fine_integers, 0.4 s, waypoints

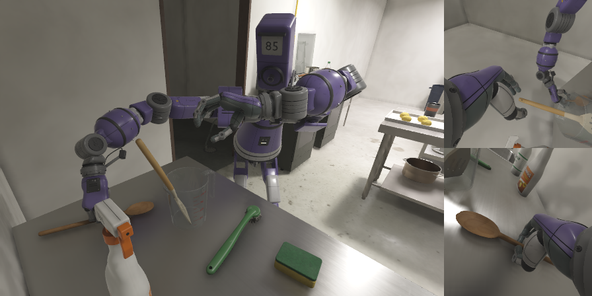R 571 -557 2, 0 0 -100, 95 32 0, 0, tips 17 36 105, 19 55 107, 6 43 65, -10 42 57. L 555 -263 289, 40 -70 -59, 41 71 -56, 42, tips 15 -18 124, 21 -75 126, 4 -76 125, -12 -76 122. Camera 1081 -238 500, -90 2 -45, 1 100 2
57115,-55745,185,-18264,-25513,-46,0,1704,3629,10510,1884,5539,10729,622,4347,6514,-1013,4182,5727,55497,-26288,28861,3284,23718,-9589,4207,1461,-1820,12408,2060,-7475,12559,413,-7580,12540,-1225,-7591,12158

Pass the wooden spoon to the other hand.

56236,-54750,5867,-17903,-25466,-531,0,1971,5252,9531,2254,3843,9661,623,4548,6263,-1014,4346,5548,54475,-26410,28920,3436,24067,-9891,4071,1432,-1857,12449,2057,-7494,12562,413,-7480,12540,-1228,-7572,12154
